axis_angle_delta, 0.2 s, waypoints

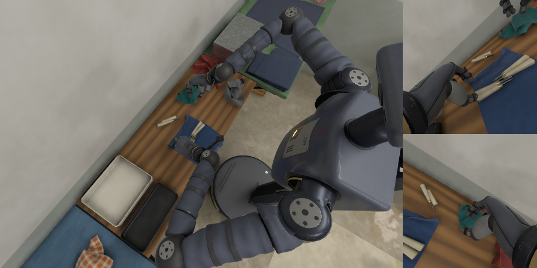R 572 -117 103, 1 17 -99, 100 0 1, 27, tips 15 26 124, 24 68 126, 6 68 125, -10 40 66, -22 39 59. L 474 134 66, 22 -4 -97, -96 14 -23, 30, tips 15 -24 125, 24 -69 125, 7 -69 125, -10 -41 66, -22 -39 60. Base. Camera 311 347 876, 14 -35 -92, -85 -52 7

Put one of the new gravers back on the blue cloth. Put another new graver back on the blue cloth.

right position: 0.0 0.0 0.0; gripper: 2.7; thumb: 0.0 0.1 0.0; index: 0.0 -0.1 0.0; middle: 0.0 0.0 0.0; ring: 0.0 0.0 0.0; little: 0.0 0.0 -0.1
left position: 2.9 -0.1 0.6; rotation: -0.13 0.33 -0.94 5.9; gripper: 3.2; thumb: 0.0 0.0 0.0; index: 0.0 -0.1 0.0; middle: 0.0 -0.1 0.0; ring: 0.0 0.0 0.0; little: 0.0 0.0 0.0
base: 0.0 0.0 0.0
